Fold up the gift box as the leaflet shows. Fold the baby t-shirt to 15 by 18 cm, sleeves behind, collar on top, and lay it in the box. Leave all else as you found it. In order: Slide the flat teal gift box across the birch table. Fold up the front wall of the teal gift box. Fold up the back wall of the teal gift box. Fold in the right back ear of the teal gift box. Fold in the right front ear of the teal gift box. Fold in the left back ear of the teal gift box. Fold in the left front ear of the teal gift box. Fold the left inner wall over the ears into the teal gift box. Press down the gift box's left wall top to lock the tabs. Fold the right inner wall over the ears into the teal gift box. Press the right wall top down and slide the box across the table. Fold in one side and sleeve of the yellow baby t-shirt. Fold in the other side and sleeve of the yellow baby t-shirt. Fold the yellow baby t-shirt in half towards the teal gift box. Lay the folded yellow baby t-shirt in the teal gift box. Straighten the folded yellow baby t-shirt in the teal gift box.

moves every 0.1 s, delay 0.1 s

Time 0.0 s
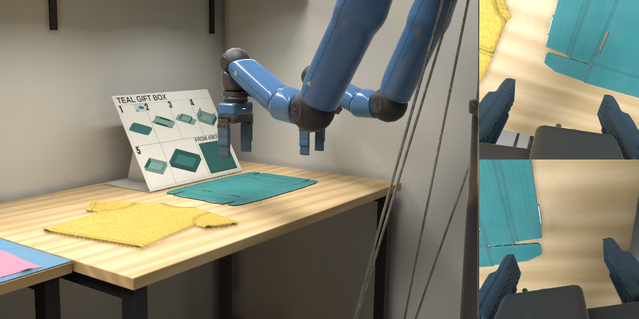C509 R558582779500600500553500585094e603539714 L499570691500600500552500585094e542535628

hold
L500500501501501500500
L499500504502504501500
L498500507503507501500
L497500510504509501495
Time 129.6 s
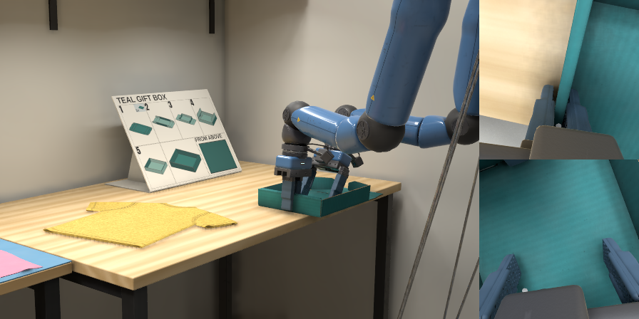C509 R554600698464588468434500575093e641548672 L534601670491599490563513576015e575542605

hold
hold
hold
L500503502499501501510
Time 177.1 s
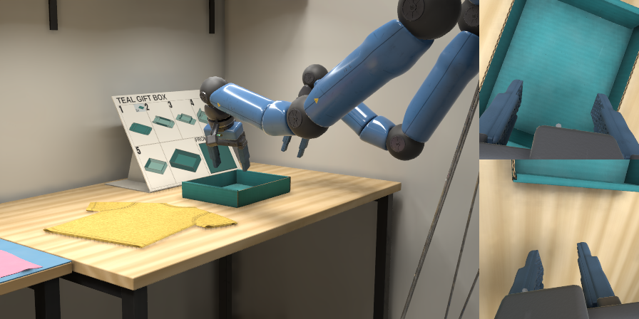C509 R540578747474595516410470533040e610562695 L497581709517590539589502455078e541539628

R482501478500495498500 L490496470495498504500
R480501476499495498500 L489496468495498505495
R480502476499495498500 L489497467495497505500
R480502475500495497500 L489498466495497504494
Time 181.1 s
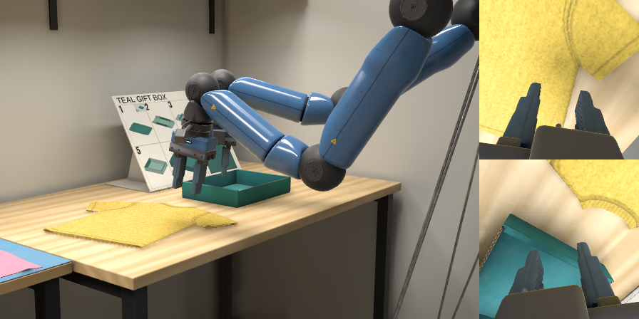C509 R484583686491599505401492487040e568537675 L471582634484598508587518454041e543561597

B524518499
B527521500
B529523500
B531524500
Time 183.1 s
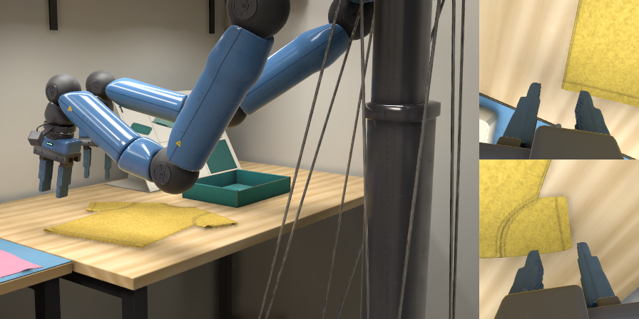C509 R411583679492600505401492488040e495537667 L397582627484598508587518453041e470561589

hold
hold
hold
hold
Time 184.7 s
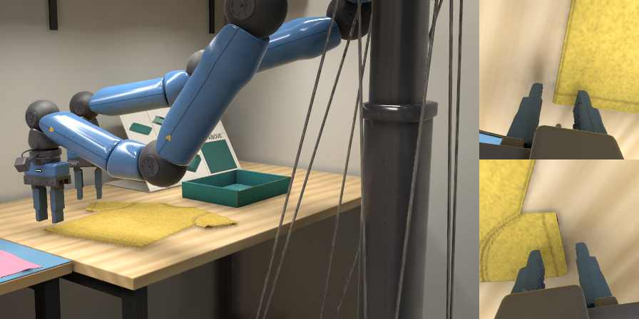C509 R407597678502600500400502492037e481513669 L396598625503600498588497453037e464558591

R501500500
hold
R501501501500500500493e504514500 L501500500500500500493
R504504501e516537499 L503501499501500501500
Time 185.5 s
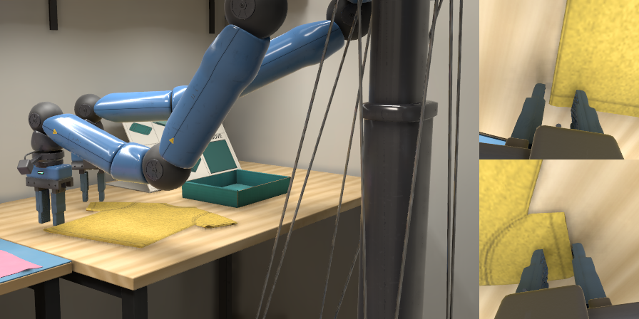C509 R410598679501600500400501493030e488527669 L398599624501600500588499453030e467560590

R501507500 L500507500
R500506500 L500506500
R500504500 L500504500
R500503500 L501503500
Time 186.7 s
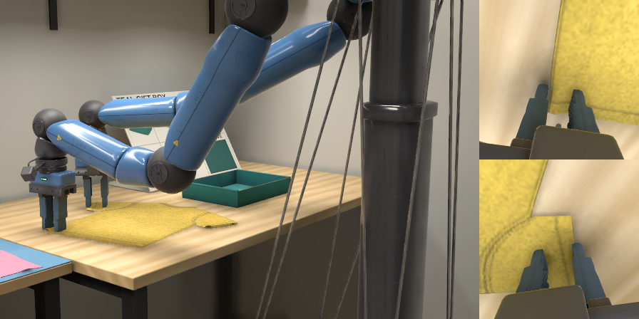C509 R411602679500600501400500492023e489530669 L399602624500600500588500453021e468561589

R503502500 L501502499500500500493
R503502500 L502502499
R503502500500500499490 L502502499500500500497
R503502500500500499493 L502502498
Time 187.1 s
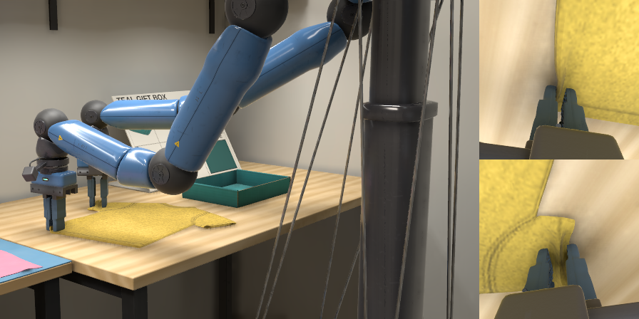C509 R412602679500600501400500492014e491532669 L400602623500600500588500453009e469562588

R503502500 L502502498500500500504
R502502500500500500503
hold
hold
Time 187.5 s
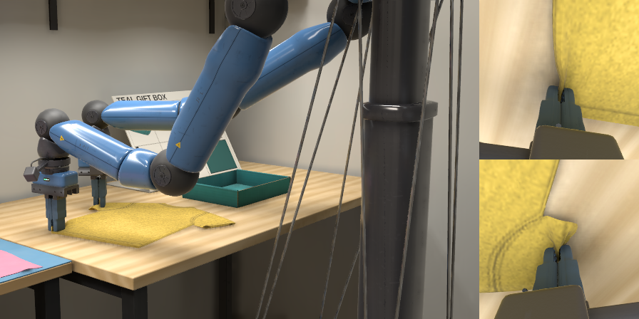C509 R413602679500600501400500492005e492534669 L400602623500600500588500453005e470562588

R501502500500500499495 L500502500500500499495
R501502500 L501502500
R502502500 L501502499500500500500
hold
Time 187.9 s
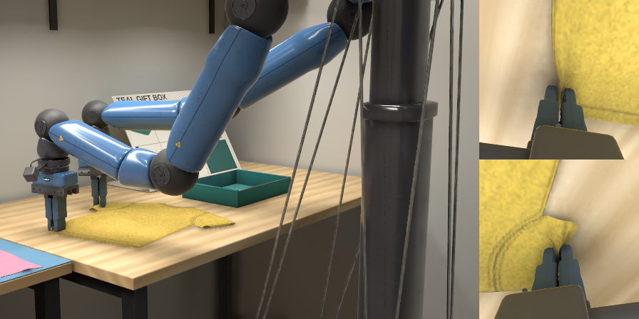C509 R413602679500600501400500492007e492533669 L401602623500600500588500453005e470562588

hold
hold
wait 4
R501496500499503501500 L500498500501500501500
R501490500499505503500 L501495499502500503500
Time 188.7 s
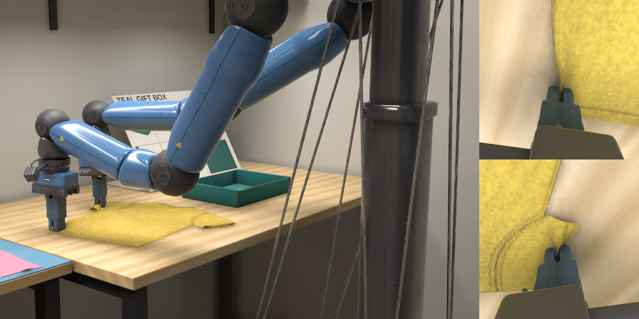C509 R413602679500600501400500492004e492534669 L401602623500600500588500453003e470562588

R502486500500506504500 L501493499502500505500
R503485499500507505500 L501491500503500505500
R504485497500507506500 L501492500503500505500
R505485497501508505500 L501492499503500506500
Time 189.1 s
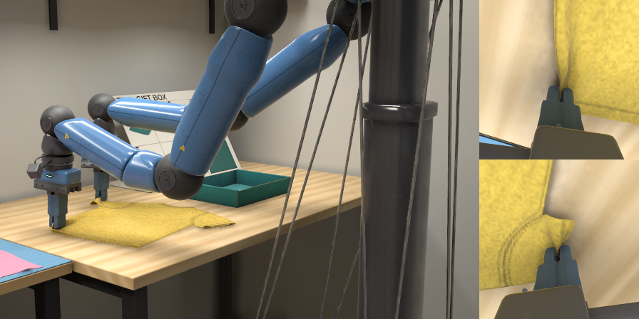C509 R414597679494600500400494501004e497541668 L401600623494600503588507453003e473564586

R507484496501509505500 L502492499503500506500
R508484495501509506500 L503493498503500506500
R511485494501510507500 L503493498504500507500
R513484493501510507500 L504492498504500508500
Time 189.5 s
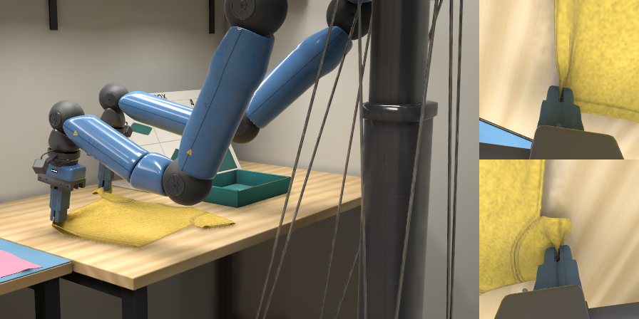C509 R417590677485599503402485514004e504548667 L402596622485599508587517454003e478566584

R515485492502510507500 L505492498504500508500
R516487491502511507500 L505493498504501507500
R518490490502511507500 L505495497504501507500
R519491490502511507500 L506496496504500508500
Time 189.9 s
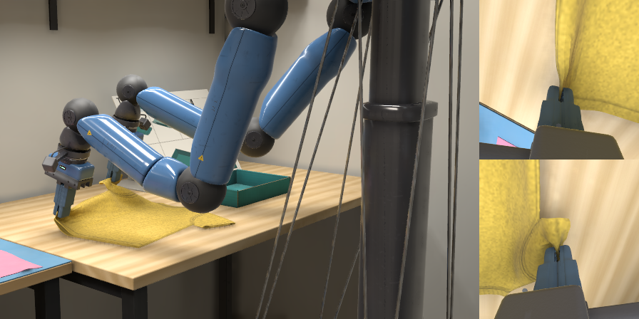C509 R424583673475596509408473529004e513556663 L404593621474596514584530455003e484569580

R520493489503511507500 L506496496504499508500
R521496489504512507500 L506496497505500508500
R521499488504512507500 L506498497505500508500
R521501488504511507500 L507500496504500508500
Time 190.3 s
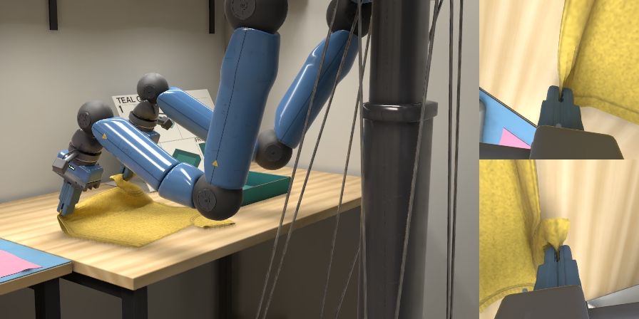C509 R432580669466592518418462543004e523563659 L406591620463591520580542457003e493572576

R521504489504511506500 L506501497504500508500
R520506489505511506500 L506502497504500508500
R518508490505511506500 L505503497504500508500
R517510491505511506500 L505504497504500508500
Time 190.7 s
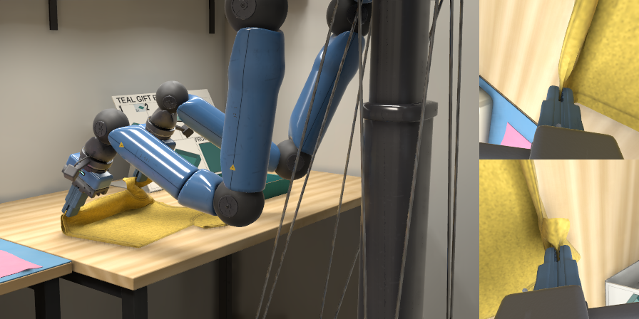C509 R442581664461587530431451553004e535568655 L409592618452584526574554460003e503573571

R515511492505511506500 L505504498504500508500
R513512493505510505500 L504505498504500508500
R511514494505509504500 L503505498504500507500
R509514495505509504500 L503505498504500506500
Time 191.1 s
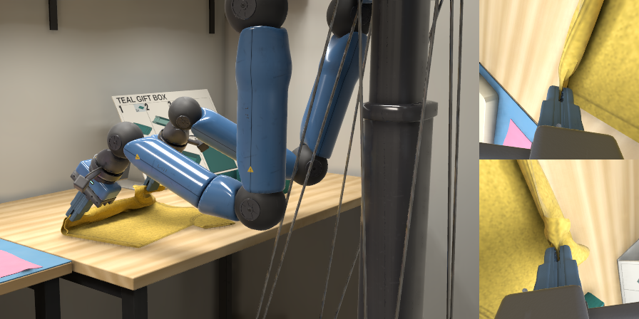C509 R449586660460581543445441559004e543570653 L411594617443576530567565464003e513573566

R508514496503509502500 L502505499503500504500
R506514497501509501500 L502506499501500502500
R504513497500508501500 L501506499
R503512498500507500500 L501506500
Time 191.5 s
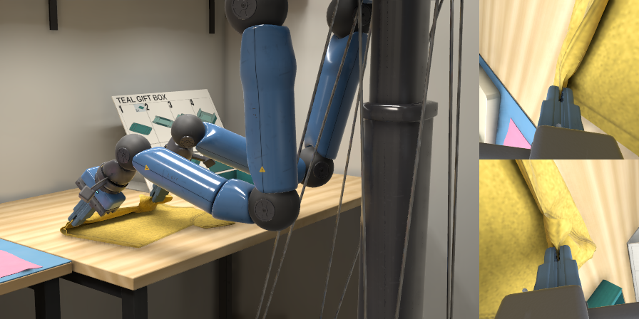C509 R452593658463577553456436563004e546571652 L412596616438571534563570467003e519573564

R502511499500506500500 L501504500
R501509500500505500500 L501503500
R500505500500503500500 L500502500
L500501500
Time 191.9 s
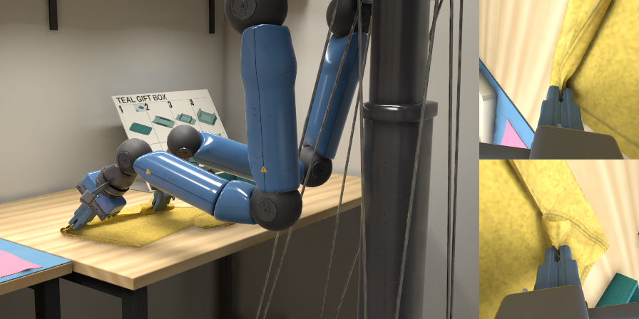C509 R453598658468576556462436566004e545571651 L412598616438571533563570466003e519573563

hold
hold
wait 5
R499500500 L502500499
R498500501 L504500498
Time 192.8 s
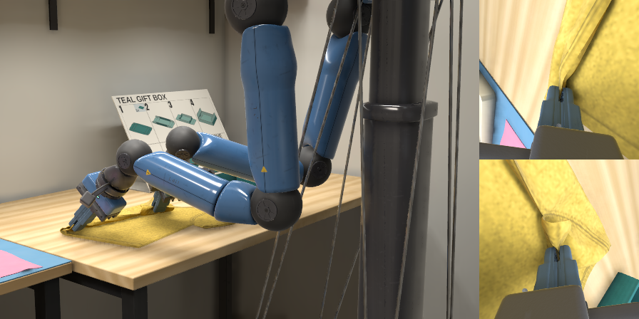C509 R453598658469577556463436567004e544570651 L413598616438571533563570466003e519573563

R497500502 L504499498
R497499502500500500510 L503499498500501501511
R498498503 L500498499
R498496504500500500522 L498496501500500500523
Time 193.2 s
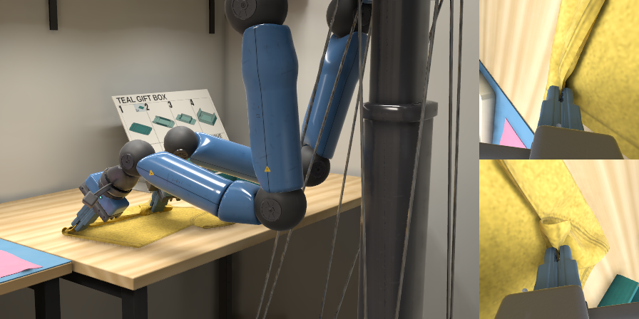C509 R452598658469577556462436567007e543570651 L414598615438571534562571466003e521573562

R497495504 L496495502
R497496504 L496496502
L497497502
R500498500 L500498501
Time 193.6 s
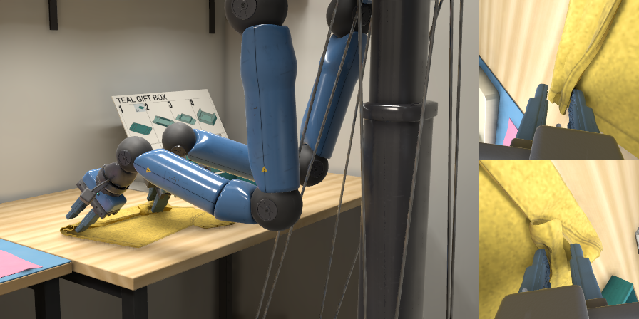C509 R450596660469577556462436567026e542570651 L412597616438571534562570466026e520573563

R502493497 L504494498
R504488493 L508489495
R506484490 L510484494
R507480489 L512481494
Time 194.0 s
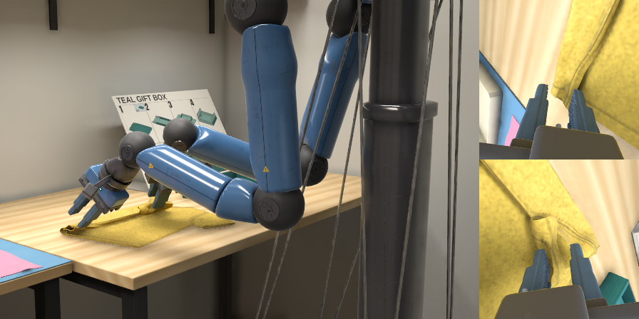C509 R452593658469577556462436567026e542570651 L415593615438571534562570466026e521573563

R507476487 L515478492
R507475487 L515476492
R505484491 L509485495
L503496498
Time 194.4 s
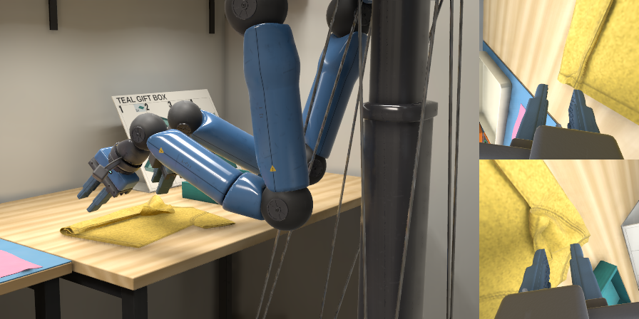C509 R455582653469577556462436567026e541569649 L421583612438571534562571466026e524572561

L500500500
hold
hold
hold
